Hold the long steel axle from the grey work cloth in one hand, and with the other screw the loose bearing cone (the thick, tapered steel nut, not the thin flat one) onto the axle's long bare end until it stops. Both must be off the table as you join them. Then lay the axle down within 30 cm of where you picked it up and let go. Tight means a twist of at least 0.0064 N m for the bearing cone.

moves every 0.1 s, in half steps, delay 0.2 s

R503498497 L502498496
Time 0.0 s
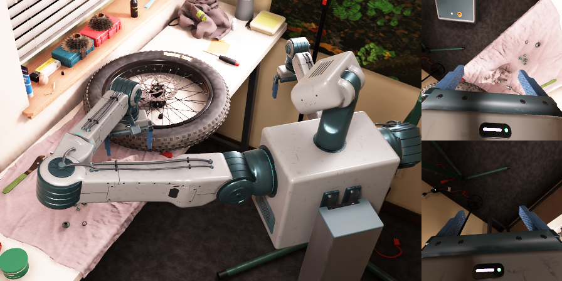C543 R594840675500600500404500471110e618819595 L455794545500600500404500471110e429734458

hold
L493504498500506503500
L480514501499514506500
L463526502499524508500
L446540503498534510500
L429556502496544514500
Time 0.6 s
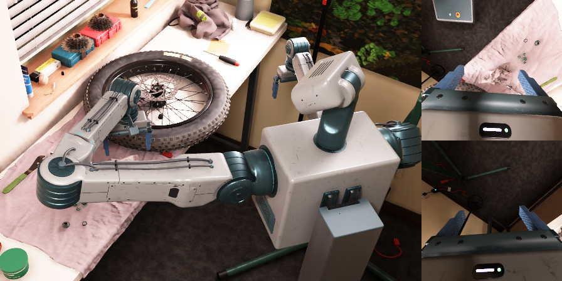C543 R594840675500600500404500471110e618819595 L453795546499600500403499475110e429734459

L413570499491554518500e491570508
L403584489485560520500e494568502
L397594479479564522500e497570503
L396602469474566522500e502592496
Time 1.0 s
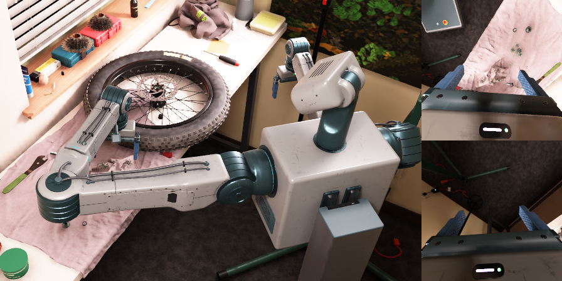C543 R593840675500600500404500471110e618819595 L441805547492600498400492499110e427747459

L399608456467566520500e508604491
L403612442463564518500e511606488
R502496499 L411608433459562513500
L423600429456556510500
